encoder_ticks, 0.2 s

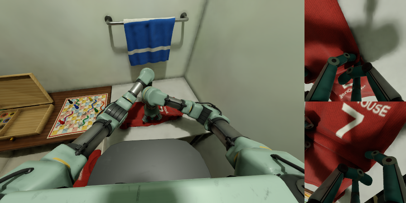R joints 54 14 -69 105 99 -132 -63, 452 -16 206, 13 2 -99, -98 -14 -13, 51, tips 0 28 102, 31 18 147, -31 18 147. L joints 55 -8 -37 55 75 -132 -88, 587 2 199, 0 1 -100, 99 14 0, 15, tips 0 -28 101, 9 -2 144, -10 0 143. Torso joints 336. Base. Head -3 50. Camera 103 -5 783, 64 -3 -77, -5 -100 0
2663,2210,1267,3238,3172,543,1330,51,0,28,102,31,18,147,-31,18,147,2679,1960,1629,2672,2896,544,1044,15,0,-28,101,9,-2,144,-10,0,143,336,0,0,2048,2014,2618

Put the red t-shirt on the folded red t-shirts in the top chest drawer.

2659,2210,1269,3237,3168,542,1327,51,0,28,101,31,18,147,-31,18,147,2680,1960,1629,2672,2896,544,1044,0,0,-28,102,-2,1,138,2,1,138,336,0,0,2048,2015,2618
